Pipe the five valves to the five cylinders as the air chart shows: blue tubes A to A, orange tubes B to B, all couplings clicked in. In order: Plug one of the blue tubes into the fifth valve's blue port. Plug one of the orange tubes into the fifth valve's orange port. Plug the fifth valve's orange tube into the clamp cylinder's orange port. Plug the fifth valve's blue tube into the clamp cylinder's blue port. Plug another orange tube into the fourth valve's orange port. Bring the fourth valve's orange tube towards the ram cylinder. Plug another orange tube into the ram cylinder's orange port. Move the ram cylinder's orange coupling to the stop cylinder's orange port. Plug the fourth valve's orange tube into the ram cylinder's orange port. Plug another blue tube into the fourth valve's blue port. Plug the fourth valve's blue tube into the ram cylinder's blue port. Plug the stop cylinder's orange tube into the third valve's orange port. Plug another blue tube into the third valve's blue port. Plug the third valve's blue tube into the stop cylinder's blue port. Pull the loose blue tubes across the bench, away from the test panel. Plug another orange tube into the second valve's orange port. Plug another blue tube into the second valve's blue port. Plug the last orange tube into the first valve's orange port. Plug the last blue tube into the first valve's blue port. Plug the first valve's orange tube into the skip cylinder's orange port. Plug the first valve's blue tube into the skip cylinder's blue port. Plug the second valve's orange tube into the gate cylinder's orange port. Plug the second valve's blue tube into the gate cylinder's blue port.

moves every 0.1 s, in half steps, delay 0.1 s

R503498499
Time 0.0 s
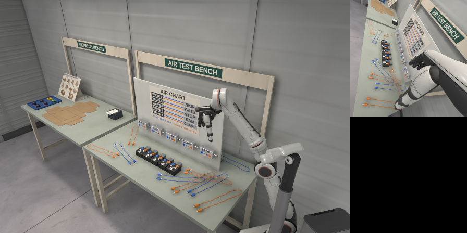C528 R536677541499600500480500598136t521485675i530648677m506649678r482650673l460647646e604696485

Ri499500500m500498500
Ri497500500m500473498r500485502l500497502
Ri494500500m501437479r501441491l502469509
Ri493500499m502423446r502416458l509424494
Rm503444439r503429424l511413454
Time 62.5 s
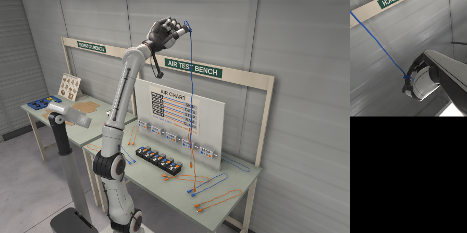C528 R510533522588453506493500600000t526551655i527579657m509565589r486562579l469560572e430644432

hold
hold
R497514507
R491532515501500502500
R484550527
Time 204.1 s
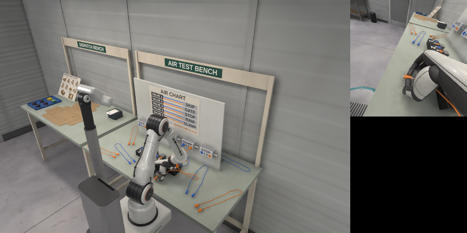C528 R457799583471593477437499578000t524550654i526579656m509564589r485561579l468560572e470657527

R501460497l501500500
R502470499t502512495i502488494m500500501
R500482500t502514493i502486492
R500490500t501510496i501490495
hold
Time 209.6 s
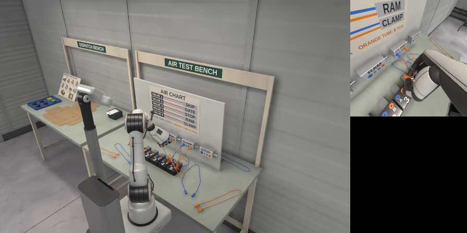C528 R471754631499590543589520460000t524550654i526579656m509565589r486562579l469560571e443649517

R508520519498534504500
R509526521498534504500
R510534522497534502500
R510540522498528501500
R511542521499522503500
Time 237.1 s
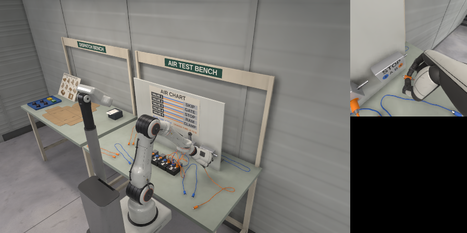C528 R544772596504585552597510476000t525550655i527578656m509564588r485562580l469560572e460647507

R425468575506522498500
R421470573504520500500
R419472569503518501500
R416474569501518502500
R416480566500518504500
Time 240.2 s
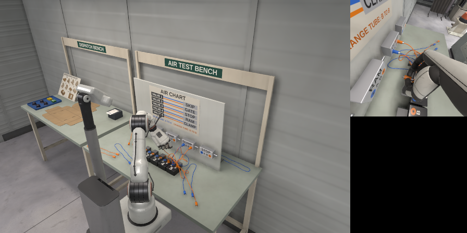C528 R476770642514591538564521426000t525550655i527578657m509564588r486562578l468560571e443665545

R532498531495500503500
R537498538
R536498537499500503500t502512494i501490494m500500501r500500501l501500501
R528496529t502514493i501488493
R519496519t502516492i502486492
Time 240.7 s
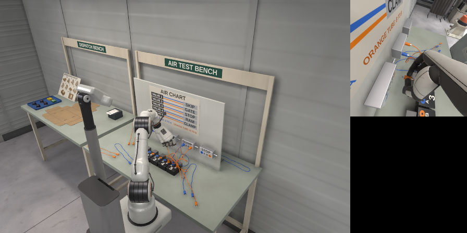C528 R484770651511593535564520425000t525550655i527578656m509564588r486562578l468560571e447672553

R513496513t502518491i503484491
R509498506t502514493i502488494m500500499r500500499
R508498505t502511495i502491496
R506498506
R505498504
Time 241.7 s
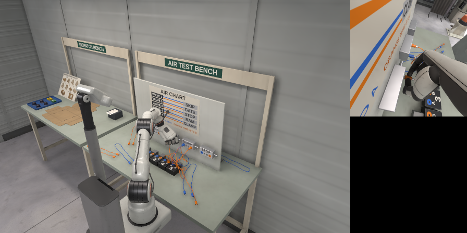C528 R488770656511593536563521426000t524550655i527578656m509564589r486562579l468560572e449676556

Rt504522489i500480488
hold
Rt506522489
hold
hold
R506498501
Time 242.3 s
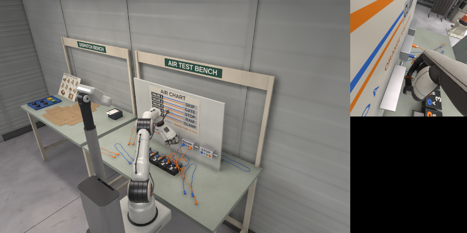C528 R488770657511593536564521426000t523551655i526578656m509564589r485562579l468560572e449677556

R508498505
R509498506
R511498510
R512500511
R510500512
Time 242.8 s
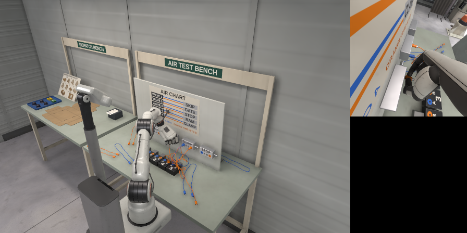C528 R488770657511593536563521426000t523551655i526579656m509564589r485562579l468560572e449677557

R510500512t504521489
R508500509
R508500509
R507500510
hold
hold
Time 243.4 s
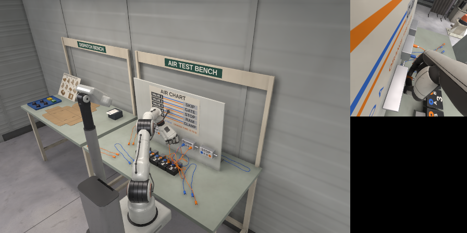C528 R489770658512593536563521425000t522552654i526579657m509564589r485562579l468560572e449678558

R506498506t502511495i502489494
R505498504t500499500i500499500
R504498502i500501500
R502498499t501498500i500501500
R501500497498500501500t501498500i500501500
R501498497t500497500i500502500
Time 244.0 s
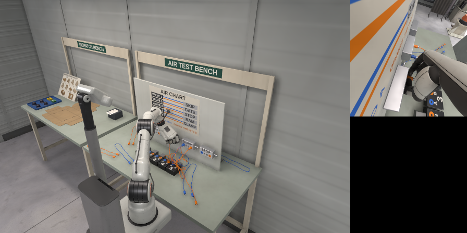C528 R489769658512593536563521426001t522551654i526581657m509564589r485562579l468560572e450678558

R502494496t501491500i499509499m500498506r500497504l501498504
R501486494t501491500i498512499m500497510r500498504l500499505
R505474492t502492502i499508500m500497511r501497509l501497508
R505462492t502496501i500502500m499500509r500499505l501499505
R503456486t502498501m499501506l501500504
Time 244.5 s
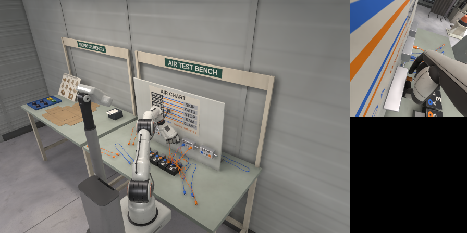C528 R490767658511593535563521426015t523541654i524593656m509561598r486559584l468558577e450677557

R497452481i500499500m500501504r500500503l501500502
R489454472l500500502
R480462470t500503499r500500503l500500502
R481472474r500500503l501500502
R487482480
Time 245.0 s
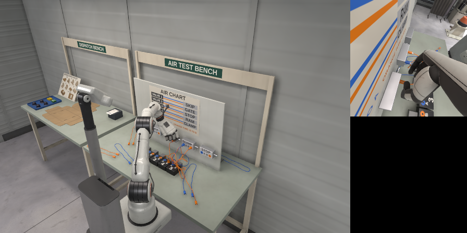C528 R488756653511593536564521426016t525539655i524592656m509562605r486558590l469557582e449670550

R494492487t500501500r500499502l501499501
Rr500499502
Rl500499501
hold
hold
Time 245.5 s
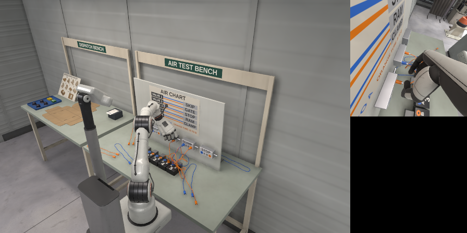C528 R486754650511593535563521425014t525542655i524592656m509562605r486557594l469556584e448668548

hold
R500496496
R501496494
hold
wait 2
R500480496
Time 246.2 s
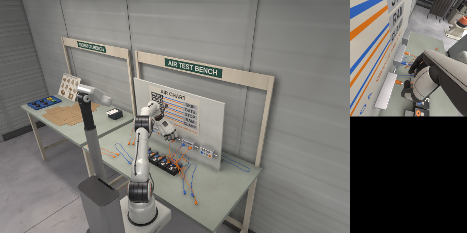C528 R486754650511593535563521425014t525542655i524592656m509562605r486557594l469556585e448668548

R500460496499500498500
R500454496498498497500
R498466497498498497500
R496484498497498495500
R493500497495496492500
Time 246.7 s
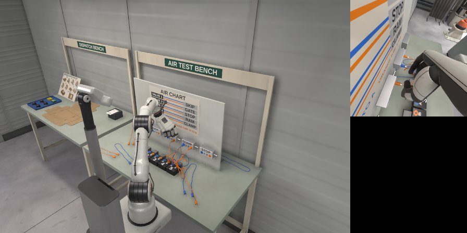C528 R486746649513593534565518426014t525542655i524592656m509562605r486557594l469556585e447666547

R492512498493496490500
R491516497493496490500
R489516498493496490500
R489516498493496490500
R492516498495496492500
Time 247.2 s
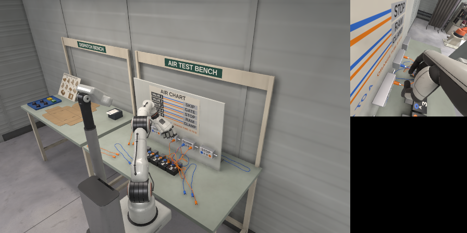C528 R484749649520594529569508428014t525542655i524592656m509562605r486557594l469556585e445669550

R494518499496496493500
R497520499496496493500
R501520502
R505520504497500499500
R507516503
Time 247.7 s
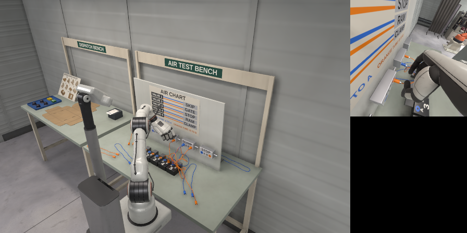C528 R483755650524594525571501430014t525542655i524592656m509562605r486557594l469556585e443672553

R506512501
R502506499502498499500
hold
hold
hold
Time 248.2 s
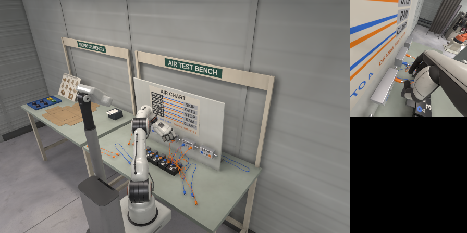C528 R484758651524594525572500430014t525542655i524592656m509562605r486557594l469556585e443674554

hold
R510506508
R519514519500498500500
R524522523
R519526519500498500500
R512530511
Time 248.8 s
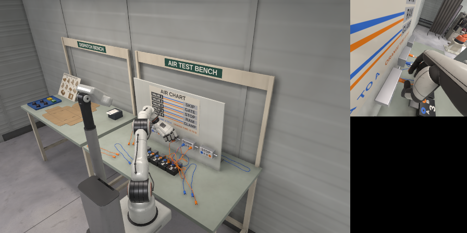C528 R487761655524594525572500431014t525542655i524592656m509562605r486557594l469556585e444678558

R506532506
R503528501
R501522497
R501514497
R501508497
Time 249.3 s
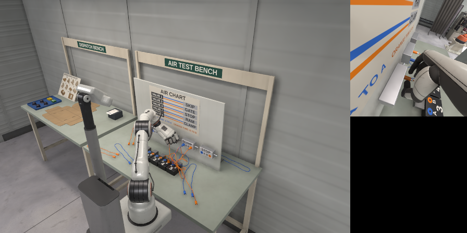C528 R489769657524594525572500431014t525542655i524592656m509562605r486557594l469556585e445682561

hold
hold
hold
Rt500504500i501495500
hold
Rt500504500i501495500
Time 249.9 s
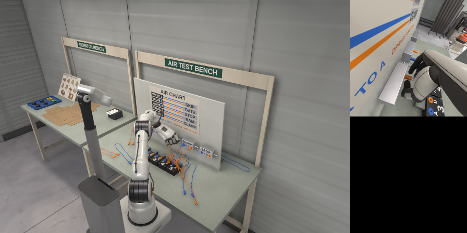C528 R489770657524594525572500431013t525542655i525591656m509562605r486557594l469556585e445682561

Rt500503500i500495500
Ri500495500
Rt500502500i500495500
Rt500503500i501495500
Rt500504500i501495500
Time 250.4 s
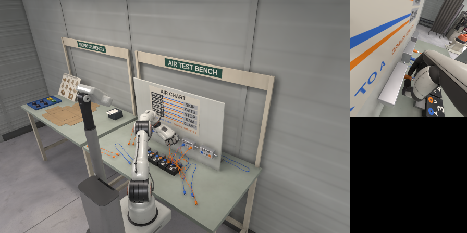C528 R489770657524594525572500431004t525547655i525583657m509562605r486557594l469556585e445682561

Rt500500499i500500499
Rt500503498i500496498m500500499r500500498l501500499
Rt501507496i501493495m500500496r500500496l501501496
Rt501511495i502489494m500500495r500500496
Rt501510496i502490495m500500495r500500496l501501496
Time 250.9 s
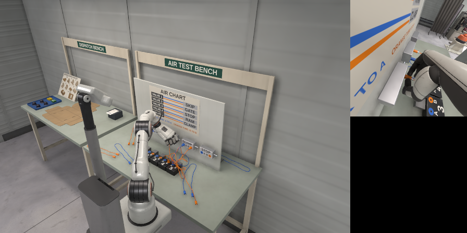C528 R489770657524594525572500431001t525549654i526580656m509562603r486557592l470556583e445682561

Rt501510496i502490496m500500496r500500496l501501497
Rm500500496r500500496l501501497
Ri502490495m500500496r500501496l500501497
Rm500500496r500501496l500500497
Rm500500496r500501496l500501497
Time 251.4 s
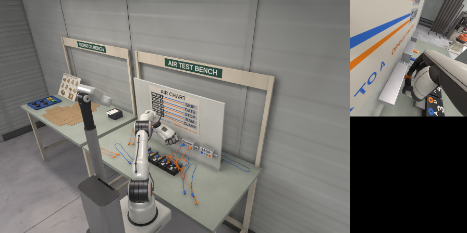C528 R489770657524594525572500431000t525550654i526580656m509562596r486557586l470558578e445682561

Rm500500496r500501496l500501497
Rm500501496l500501497
Rr499502498
hold
hold
Rt502516493i503485492r500502499
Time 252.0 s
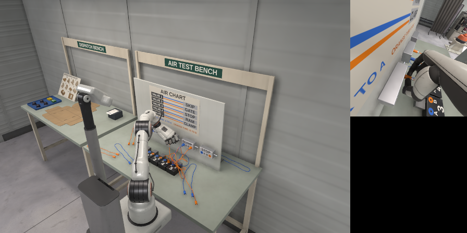C528 R489770657524594525572500431000t525550654i526580656m510563590r486559580l469559573e445682561

Rt502520490i503481489m500501500
Rt503520490i503480488
Rt502520490i501479488
Rm500500499
Rt503520490
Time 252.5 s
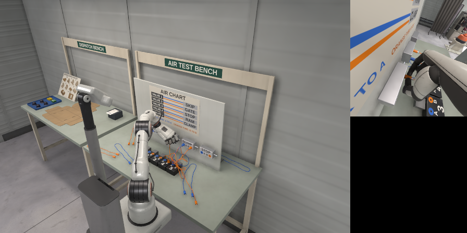C528 R489770657524594525572500431000t525551654i527579656m509564590r486561580l469559573e445682561

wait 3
R501498497
hold
R498498494
R493498490
R490498485
R485498481
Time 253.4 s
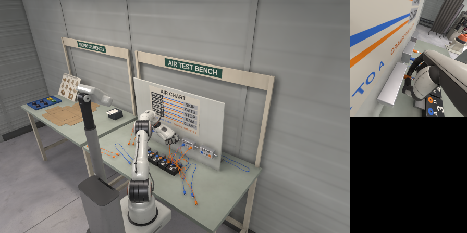C528 R489770656524594525572500431000t526551654i527579657m510564589r486561580l469559573e445682560

R482498476
R481496474
R485496481
R489498486
hold
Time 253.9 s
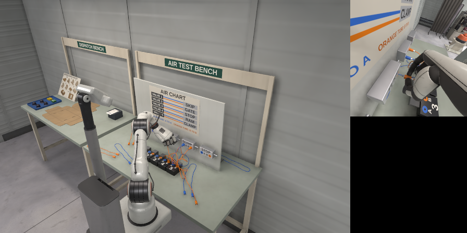C528 R484770652524594526573500431000t525551654i527579657m510564589r486561580l469559573e443678557

hold
hold
R491486482
R484470468
R481446455
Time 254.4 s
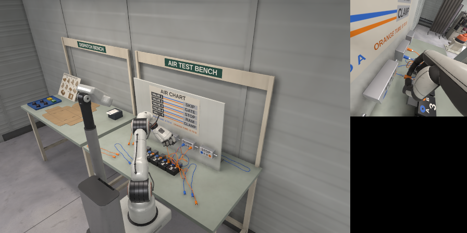C528 R483770650524594525572500431000t525551654i527579657m510564589r486561580l469559573e443676556

R483430452
R489416445
R494408439
R500406438
R506410436498504501500
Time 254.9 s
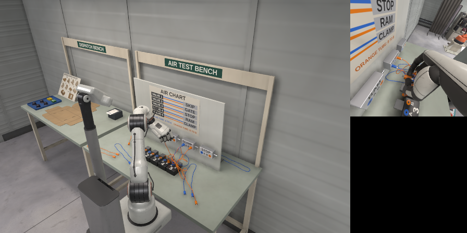C528 R480748635524594526573501431000t524551654i527579657m510564589r486561580l469559572e442661541

R513414432
R520418428t505520490
R525424424
R531428423
R537432421
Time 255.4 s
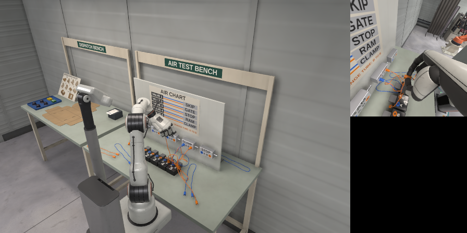C528 R484727617523594526572502431000t525551654i527579657m510564589r486561580l469559572e444650520

R542438418499504498500
R548444416
R554448415
R558454417
R563458417
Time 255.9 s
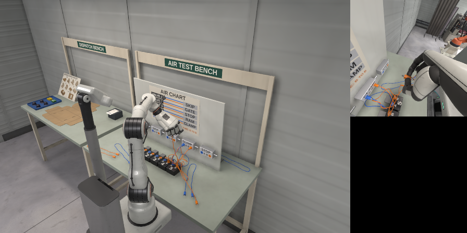C528 R495713597523593527572502430000t525551654i527579657m510564589r486561580l469559572e445644498

R568464418
R570470421
R575476421496504498500
R579480423
R579486427
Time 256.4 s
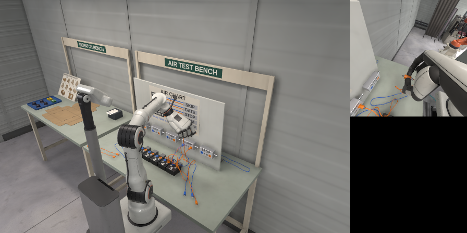C528 R515704574523594526571502430000t525551654i527579657m510564589r486561580l469559572e443644480

R582490428
R585496428
R586502430
R588512434
R588520438
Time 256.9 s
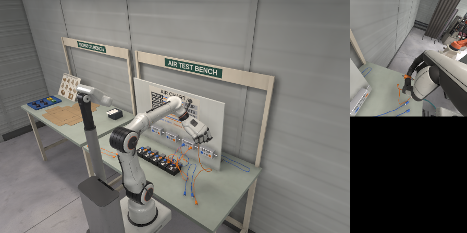C528 R537703555523594526571502430000t525551654i527579657m510564589r486561580l469559572e436645474

R589534442
R583546451500504496500
R574566467
R558582484
R533592507
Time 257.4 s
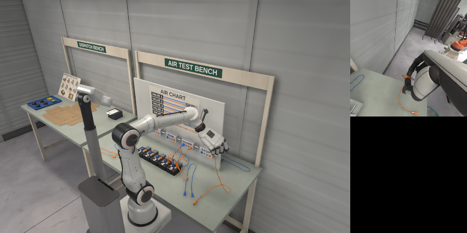C528 R559716543524594526570501429000t526551654i527579657m510564589r486561580l469559572e437644481

R508594531
R485586550499504498500
R468580561
R458570568
R451564572502500499500
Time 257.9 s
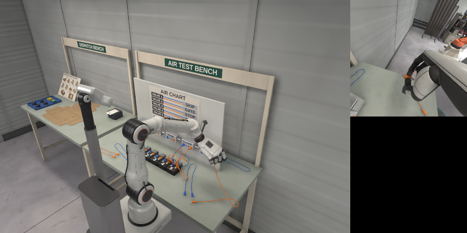C528 R557740554525594524569500427000t526551654i527579657m510564589r486561580l469559572e447643490

R448560574
R447560573
R450562573501500502500
R457560570
R466560562501500502500
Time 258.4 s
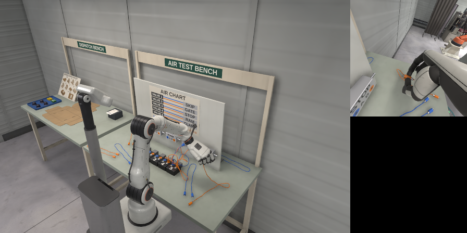C528 R544756575527593524568499427000t526551654i527579657m510564589r486561580l469559572e454645503

R478554547
R491544530
R498534518
R501522509
R502510503
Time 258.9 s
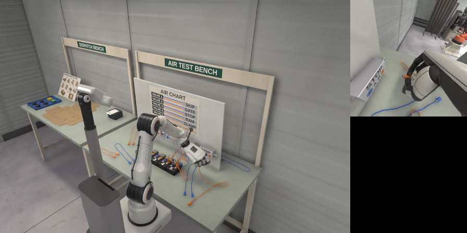C528 R540768585527593524568499426000t526551654i527579657m510564589r486561580l469559572e459650517

hold
R501498497
hold
hold
R508498509
R519498521499500503500
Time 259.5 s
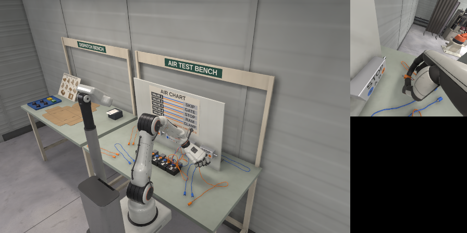C528 R540770586526593524568500427000t526551654i527579657m510564589r486561580l469559572e460650518

R529498534496498505500
R534498542
R532498539
R527498530500500500500
R519498519
